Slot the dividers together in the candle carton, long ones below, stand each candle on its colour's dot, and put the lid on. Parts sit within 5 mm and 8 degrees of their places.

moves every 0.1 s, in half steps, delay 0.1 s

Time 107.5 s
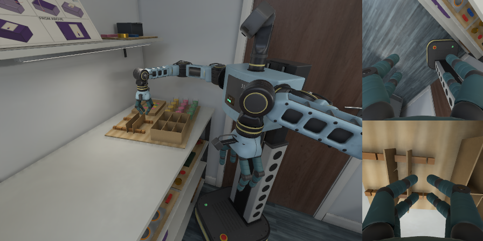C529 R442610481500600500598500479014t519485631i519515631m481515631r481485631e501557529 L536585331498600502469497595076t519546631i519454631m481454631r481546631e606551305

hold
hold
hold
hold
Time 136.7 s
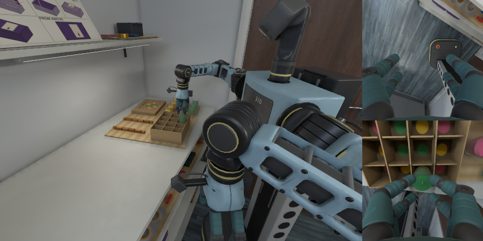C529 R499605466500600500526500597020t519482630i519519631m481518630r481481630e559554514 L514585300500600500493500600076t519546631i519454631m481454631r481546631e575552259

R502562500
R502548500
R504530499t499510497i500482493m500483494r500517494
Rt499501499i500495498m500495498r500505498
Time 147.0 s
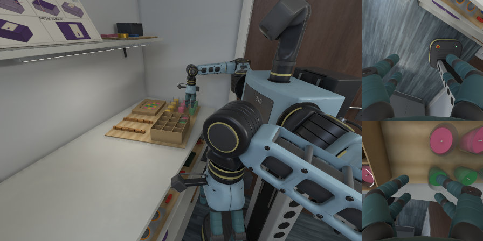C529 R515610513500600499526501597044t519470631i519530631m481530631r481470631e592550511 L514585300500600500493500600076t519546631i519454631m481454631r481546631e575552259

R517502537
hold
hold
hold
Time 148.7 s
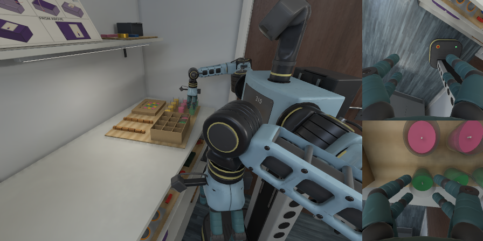C529 R517616518500600500526500597034t519475631i519525631m481525631r481475631e592549510 L514585300500600500493500600076t519546631i519454631m481454631r481546631e575552259

Rm500495500r500505500
Rt500501500i500499500m500499500r500501500
Rt500505498i500492497m500491497r500509497
hold
Rt500506499i500491498m500491498r500510498
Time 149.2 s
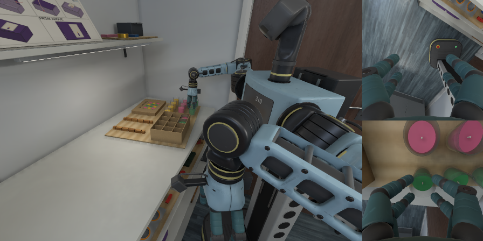C529 R517616518500600500526500597024t519480630i519520630m481520630r481480630e592549510 L514585300500600500493500600076t519546631i519454631m481454631r481546631e575552259

Rt500504499i500493499m500493498r500508498
Rt500504499i500492498m500492498r500508498
Rt500505498i500491497m500491497r500509497
Rt500506499i500490497m500489497r500511497
Rt500507498i500488496m500488496r500512496
R502500500i500487496m500487496r500513496
R500486500t499508497i500486495m500486495r500515495
R500468500t499509497i500485494m500484494r500516494e504506499
R500434500i500483494m500483494r500517493e508506498
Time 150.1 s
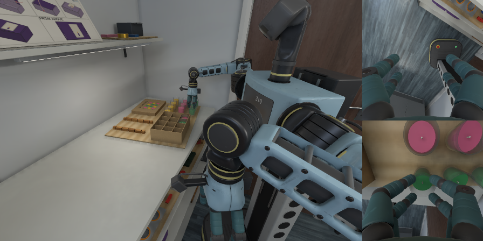C529 R517615518500600500526500597021t519482630i519519630m481519630r481481630e592549510 L514585300500600500493500600076t519546631i519454631m481454631r481546631e575552259

R499406496t499511496i500482493m500482493r500518492
R494392485i500481492m500481492r500520491
R482394467t499512495i500480491m500480491r500521491
R459422434t499513495i500478491m500478491r500522491
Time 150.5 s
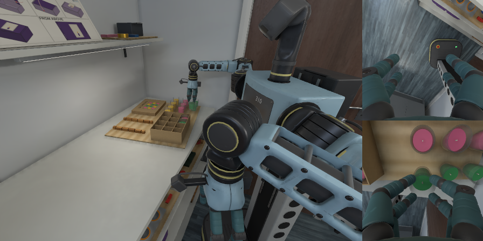C529 R516600516500600500526500597021t519482630i519519630m481519630r481481630e592550510 L514585300500600500493500600076t519546631i519454631m481454631r481546631e575552259

R437456402t499514495i500477490m500477490r500523490
R420482378
R413496365
R410500362
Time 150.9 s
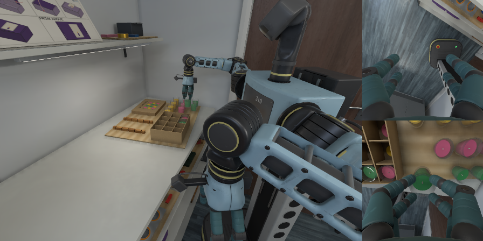C529 R505594500500600500526500597021t519482630i519519630m481519630r481481630e580550513 L514585300500600500493500600076t519546631i519454631m481454631r481546631e575552259

R412502361
R415502366
R422500375
R438500400
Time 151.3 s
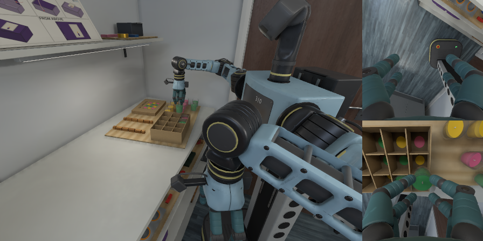C529 R492595479501600501526499597021t519482630i519519630m481519630r481481630e559553514 L514585300500600500493500600076t519546631i519454631m481454631r481546631e575552259

R455500425
R475500457
hold
R498498492
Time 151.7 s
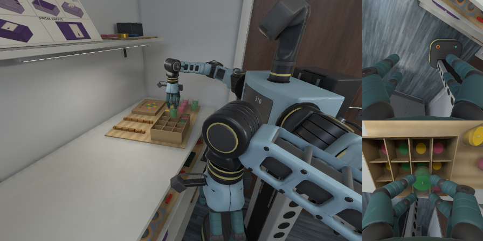C529 R486595470500600500526500597021t519482630i519519630m481519630r481481630e549555511 L514585300500600500493500600076t519546631i519454631m481454631r481546631e575552259

hold
hold
hold
R502514500
R502530500
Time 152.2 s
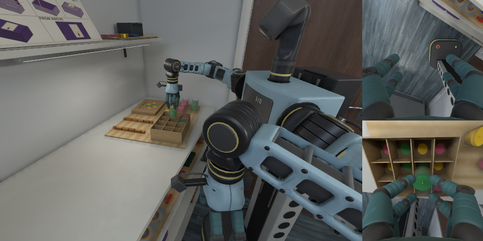C529 R486595469500600500526500597021t519482630i519519630m481519630r481481630e548555511 L514585300500600500493500600076t519546631i519454631m481454631r481546631e575552259

R502554501
R502570501
R502576501
R502574500
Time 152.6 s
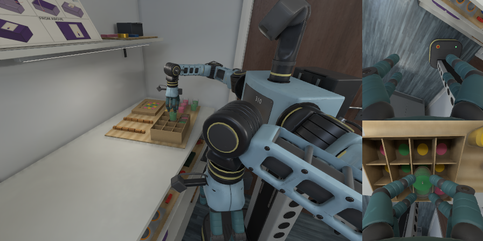C529 R486603470500600500526500597021t519482630i519519630m481519630r481481630e549556512 L514585300500600500493500600076t519546631i519454631m481454631r481546631e575552259

R502560500
R504548499m500478490
R504530499t499509496i500483493m500484493r500517493
Rt499501499i500495498m500495498r500505498
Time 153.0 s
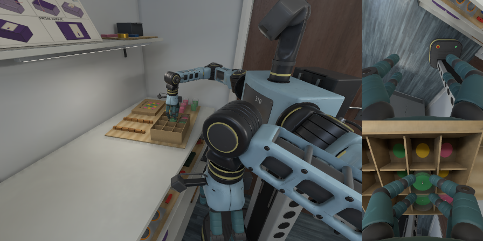C529 R486613469500600500526500597021t519482630i519519630m481519630r481481630e550557512 L514585300500600500493500600076t519546631i519454631m481454631r481546631e575552259

Rt499496501i500504501m500504501r500496501
Rt499495502i500505501m500505501r500495501
Rt499495501i500506501m500506501r500494500
Ri500503500r500497500
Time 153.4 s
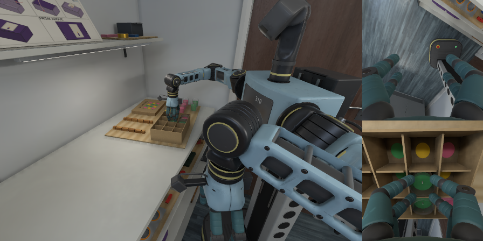C529 R486614469500600500526500597027t518478631i519522631m481521631r481479631e550557512 L514585300500600500493500600076t519546631i519454631m481454631r481546631e575552259

Rt500499500i500501500m500502500
hold
hold
R502486501
R501472506
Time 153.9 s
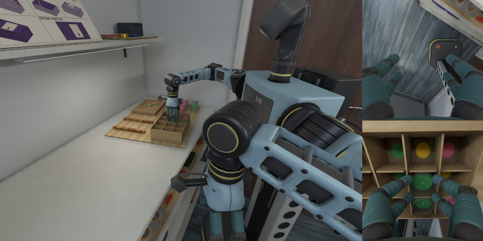C529 R486614469500600500526500597031t518476631i519524631m481524631r481476631e550557512 L514585300500600500493500600076t519546631i519454631m481454631r481546631e575552259

R494462526
R489464554t500494500i500506500m500506500r500494500
R479476590
R473490616i500506500
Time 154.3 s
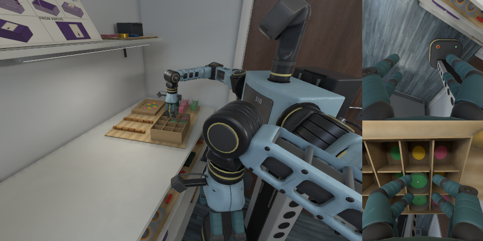C529 R484609476500600500526500597038t518472631i519527631m481527631r481473631e552556512 L514585300500600500493500600076t519546631i519454631m481454631r481546631e575552259

R467500634
R465504641
R468504636
R473506622
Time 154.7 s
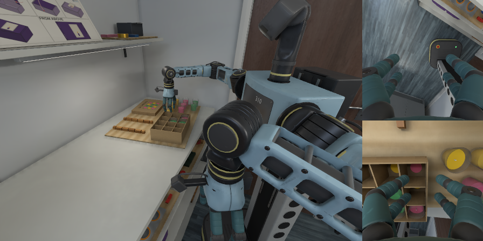C529 R478609496500600499526501597043t518470631i519530631m481530631r481471631e553556512 L514585300500600500493500600076t519546631i519454631m481454631r481546631e575552259

R479504598
R484504570
R492502541
R497500519
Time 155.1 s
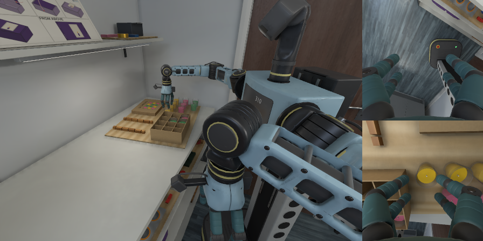C529 R475610510500600499526501597043t518470631i519530631m481530631r481470631e551556512 L514585300500600500493500600076t519546631i519454631m481454631r481546631e575552259

hold
hold
hold
R502510500
R502524500
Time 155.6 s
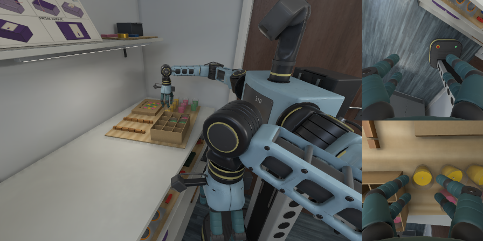C529 R475610510500600500526500597043t518470631i519530631m481530631r481470631e551557512 L514585300500600500493500600076t519546631i519454631m481454631r481546631e575552259

R502534500
R502536500
R504526499
hold
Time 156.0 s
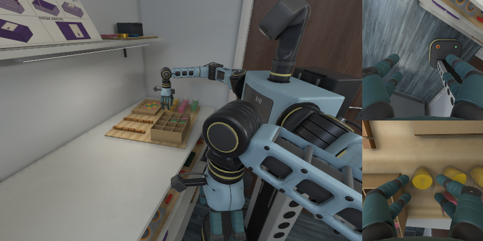C529 R475616510500600500526500597043t518470631i519530631m481530631r481470631e551557512 L514585300500600500493500600076t519546631i519454631m481454631r481546631e575552259

hold
R502500500t500505500i500495500m500495500r500505500
hold
Rt500505500m500495500
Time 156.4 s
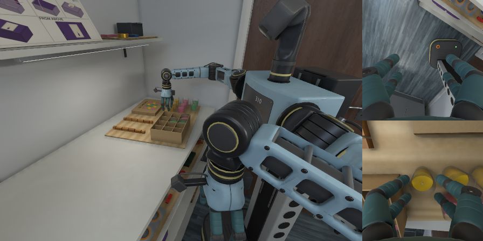C529 R475616510500600500526500597037t518473631i519527631m481527631r481473631e551557512 L514585300500600500493500600076t519546631i519454631m481454631r481546631e575552259

Rt500505500i500496500m500495500r500505500
Rt500505500i500496500m500495500r500505500
Rt500501500i500496500m500495500
R502500500i500496500m500500499r500499500
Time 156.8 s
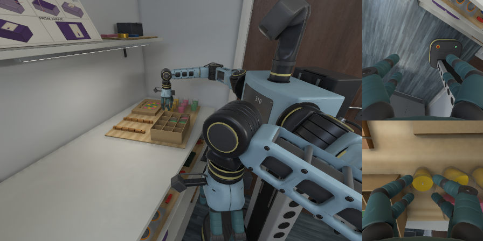C529 R475616510500600500526500597030t518477632i519523631m481524632r481477631e551557512 L514585300500600500493500600076t519546631i519454631m481454631r481546631e575552259

Rt500502499i500499500m500498499r500501500
Rt500508498i500493498m500491497r500509497
hold
Ri500493498
Rt500505499i500493498m500492498r500507498
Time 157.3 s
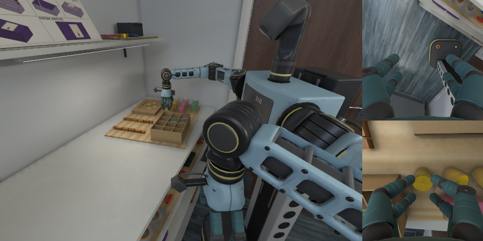C529 R475616510500600500526500597021t519482630i519519630m481520630r481482630e551557512 L514585300500600500493500600076t519546631i519454631m481454631r481546631e575552259

R502502500t500505498i500493498m500491498r500507498
Rt500506499i500491498m500490498r500509498
Rt500507498i500490497m500489497r500510497
Ri500489497m500487496r500511497
Rt500508497i500487496m500486495r500513496
R502500500t500509497i500486495m500485495r500514495
R502488500t500510496i500485494m500484494r500515494
R502472500i500483494m500482494r500516494
R502442500t499511496i500482493m500481493r500518493
R503414497t499511496i500481493m500480492r500519493
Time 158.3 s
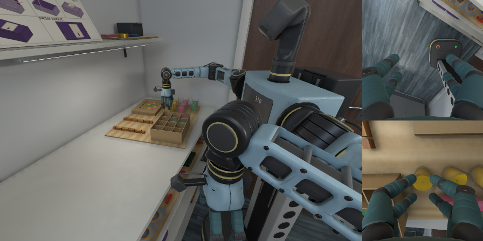C529 R474613510500600500526500597020t520482630i519519630m481519630r481482630e551557512 L514585300500600500493500600076t519546631i519454631m481454631r481546631e575552259

R506396490t499512495i500480491m500479491r500520491
R509392479t499513495i500479491m500478490r500521491
R520416446t499514494i500478490m500476489r500523490
R533446409
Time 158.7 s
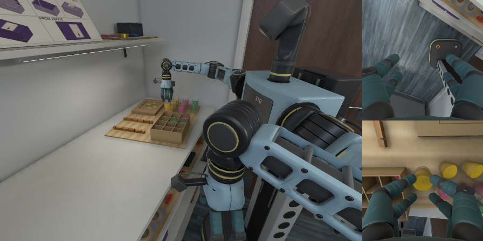C529 R476597508500600500526500597020t520483630i519519630m481519630r481482630e551555512 L514585300500600500493500600076t519546631i519454631m481454631r481546631e575552259

R544474380
R553490363
R555498355
R554502353
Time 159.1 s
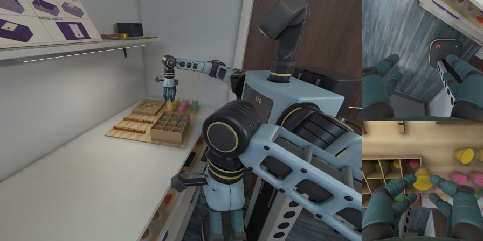C529 R483594489499600501526499597020t520483630i519519630m481519630r481482630e554554513 L514585300500600500493500600076t519546631i519454631m481454631r481546631e575552259

R554502353
R553502355
R552502361
R549502373
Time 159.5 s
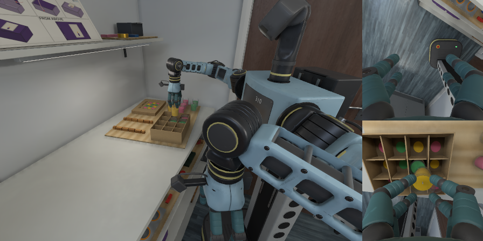C529 R491595467500600501526499597020t520483630i519519630m481519630r481482630e550555512 L514585300500600500493500600076t519546631i519454631m481454631r481546631e575552259

R539502398e453506487
R529502425
R518502456
hold
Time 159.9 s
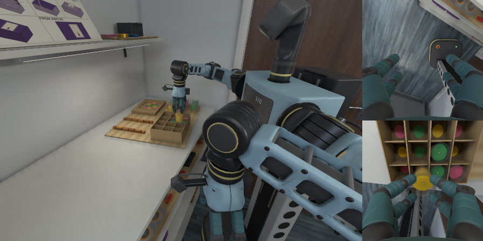C529 R496595453500600501526499597020t520483630i519519630m481519630r481482630e544556510 L514585300500600500493500600076t519546631i519454631m481454631r481546631e575552259

R506500492
hold
hold
hold
R502514500
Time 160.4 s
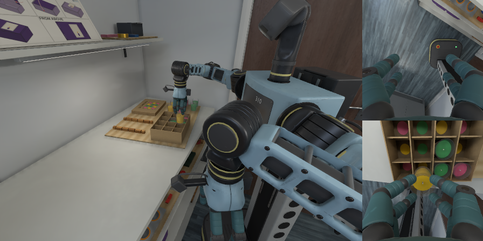C529 R496595452500600500526500597020t520483630i519519630m481519630r481482630e544556510 L514585300500600500493500600076t519546631i519454631m481454631r481546631e575552259

R502530500
R502554500
R502568501
R502576501
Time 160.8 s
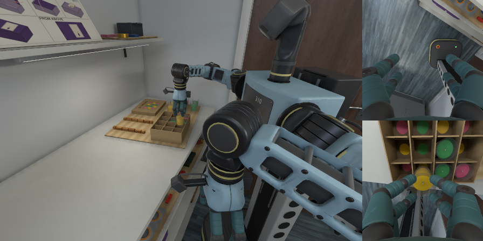C529 R496600452500600500526500597020t520483630i519519630m481519630r481482630e545557510 L514585300500600500493500600076t519546631i519454631m481454631r481546631e575552259

R502574501500498502500
R502562501
R502548500t499514495m500477490r500522490
R502528500t499509497i500484494m500483494r500516494
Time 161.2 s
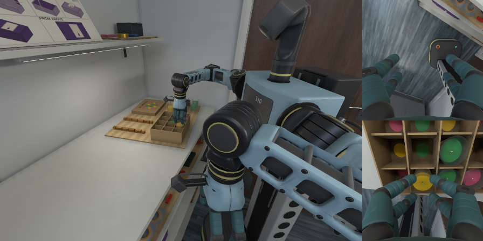C529 R496612452500600500525500597020t520483630i519519630m481519630r481482630e546559510 L514585300500600500493500600076t519546631i519454631m481454631r481546631e575552259

R502514500t499501499i500495498m500495498r500504498
Rt499495501i500503500m500503500r500496500
Rt499493502i500505501m500505501r500495501
Ri500506501m500506501r500494501
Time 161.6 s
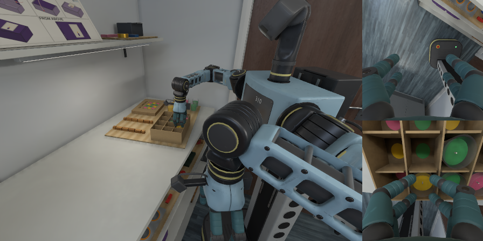C529 R496614452500600500525500597023t519480630i519519630m481519630r481480630e546560510 L514585300500600500493500600076t519546631i519454631m481454631r481546631e575552259

Ri500504501m500504501r500496501
Rt500500499i500501500m500501500r500499500
Rt500500499
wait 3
R502486500
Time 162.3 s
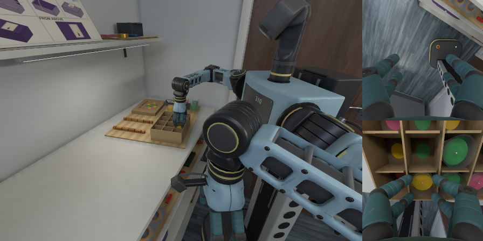C529 R496614452500600500525500597031t519476631i519523631m481523631r481477631e546560510 L514585300500600500493500600076t519546631i519454631m481454631r481546631e575552259

R503472505
R504462532
R506462566t500494500i500507500m500507500r500493500
R507474603
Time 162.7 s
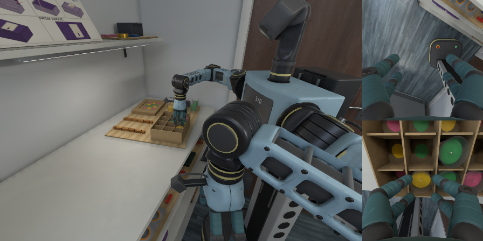C529 R496610456500600500525500597033t519475631i519524631m481524631r481476631e549558511 L514585300500600500493500600076t519546631i519454631m481454631r481546631e575552259

R508488632m500506500r500494500
R508498648
R510502656
R510502658
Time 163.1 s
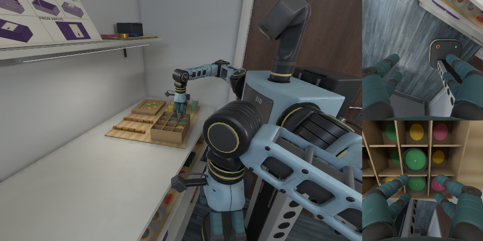C529 R496609477500600499525501597043t519470631i519530631m481530631r481470631e564552514 L514585300500600500493500600076t519546631i519454631m481454631r481546631e575552259

R510504658e562480499
R510504658502500500500
R510504656
R510504650
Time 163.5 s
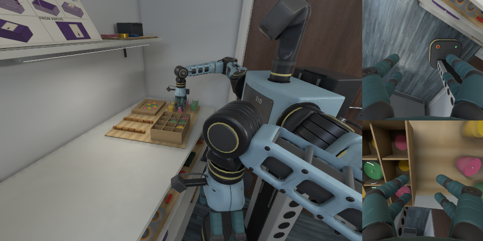C529 R497609501500600499525501597044t519470631i519530631m481530631r481470631e573549514 L514585300500600500493500600076t519546631i519454631m481454631r481546631e575552259

R509502636
R507502610
R505500579
R503500547
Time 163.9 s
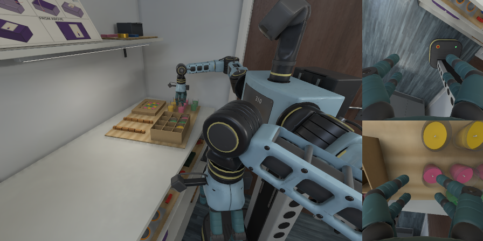C529 R498610520500600499525501597044t519470631i519530631m481530631r481470631e574548514 L514585300500600500493500600076t519546631i519454631m481454631r481546631e575552259

hold
hold
hold
hold
hold
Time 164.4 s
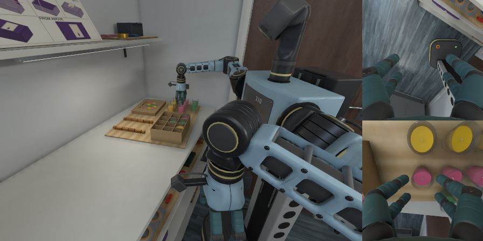C529 R498610523500600500525500597044t519470631i519530631m481530631r481470631e574548514 L514585300500600500493500600076t519546631i519454631m481454631r481546631e575552259

hold
R502512500
R502524500
R502534500
R501536498
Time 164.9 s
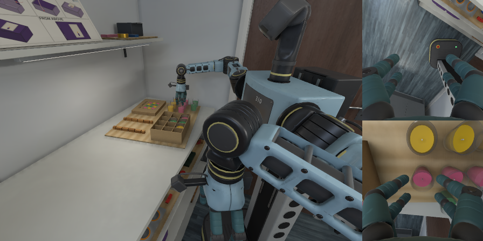C529 R498613523500600500525500597044t519470631i519530631m481530631r481470631e573548514 L514585300500600500493500600076t519546631i519454631m481454631r481546631e575552259

R503526497
hold
R504506499
Rt500504500i500495500m500495500r500505500
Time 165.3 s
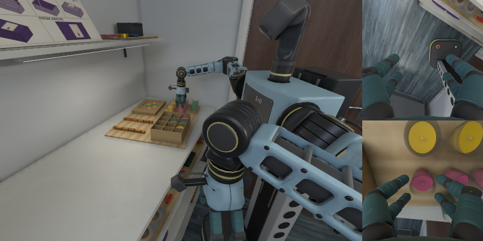C529 R498616523500600500525500597044t519470631i519530631m481530631r481470631e573548514 L514585300500600500493500600076t519546631i519454631m481454631r481546631e575552259

hold
Rt500504500m500495500
Rt500504500i500496500m500495500r500504500
Rt500504500i500496500m500495500r500504500
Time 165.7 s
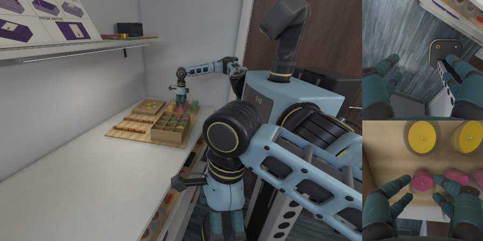C529 R498616523500600500525500597035t519475631i519526631m481525631r481475631e573548514 L514585300500600500493500600076t519546631i519454631m481454631r481546631e575552259

Rt500504500i500496500m500495500r500504500
Rt500499500i500496500m500500499r500499500
Rt500502499i500496499m500495498r500504499
Rt500505499i500492498m500490497r500509498
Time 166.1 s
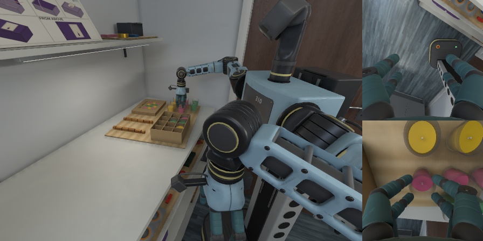C529 R498616523500600500525500597031t519475631i519523631m481524631r481475631e573548514 L514585300500600500493500600076t519546631i519454631m481454631r481546631e575552259

Ri500494498m500491498
Rt500505499i500494498
Rt500505499i500493498m500493498r500508498
Rt500505499i500493498m500492498r500508498
Rt500505499i500492498m500491498r500509498
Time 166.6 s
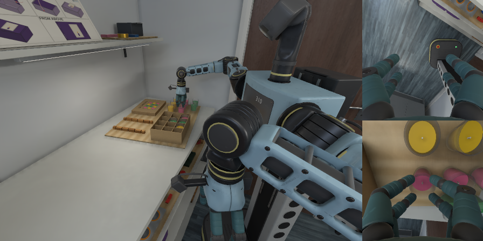C529 R498616523500600500525500597021t519481630i519519630m481518630r481481630e573548514 L514585300500600500493500600076t519546631i519454631m481454631r481546631e575552259

Ri500491497m500490497r500510497
R500500500t500506498i500489497m500488496r500511496
R500486500t499507498i500488497m500487496r500513496
R500466500t499508497i500487495m500486495r500514495
R502432500t499509497i500485495m500484494r500515494
R503404495i500484494m500483494r500517494
R503390481t499510496i500483493m500482493r500518493e502500500
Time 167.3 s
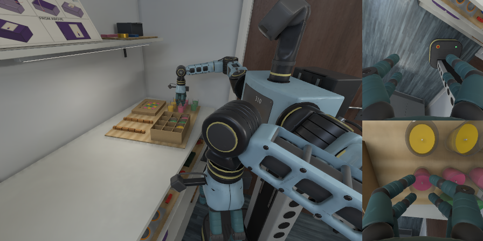C529 R498610523500600500525500597021t519481630i519519630m481518630r481481630e574547514 L514585300500600500493500600076t519546631i519454631m481454631r481546631e575552259

R500394459t499511496i500482492m500481492r500519492e496506501
R496424419t499512496i500480492m500480491r500520492
R491456381t499513495i500479491m500478490r500521491
R490482350t499514495i500478490m500477490r500523490
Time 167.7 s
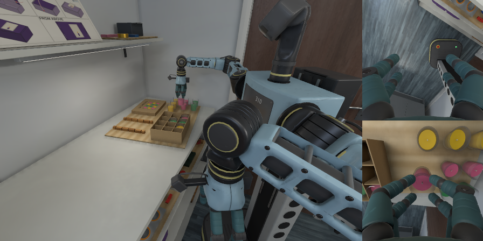C529 R497596516500600500525500597021t519481630i519518630m481518630r481481630e574548514 L514585300500600500493500600076t519546631i519454631m481454631r481546631e575552259

R488494336
R489500332
R489502330
R489502330
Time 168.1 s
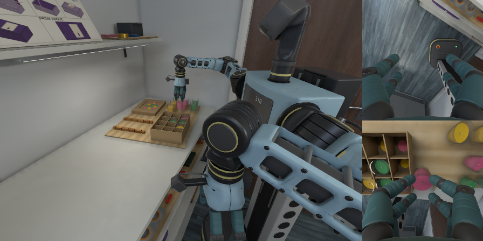C529 R496594491500600501525499597021t519481630i519518630m481518630r481481630e567550514 L514585300500600500493500600076t519546631i519454631m481454631r481546631e575552259

R489502330
R489502330498502500500
R489502332e370536466
R491502337
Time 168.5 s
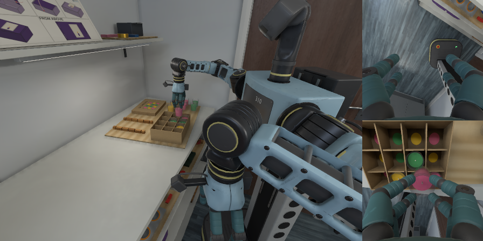C529 R494595466500600501526499597021t519481630i519518630m481518630r481481630e550556512 L514585300500600500493500600076t519546631i519454631m481454631r481546631e575552259

R492500350
R494500378
R496500408
R499500445
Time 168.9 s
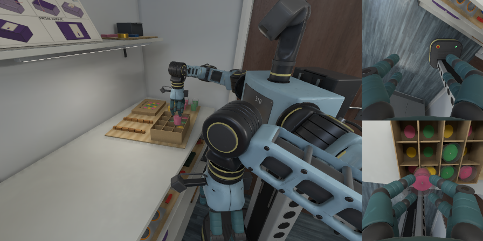C529 R492595443500600501526499597021t519481630i519518630m481518630r481481630e532560504 L514585300500600500493500600076t519546631i519454631m481454631r481546631e575552259

hold
hold
hold
hold
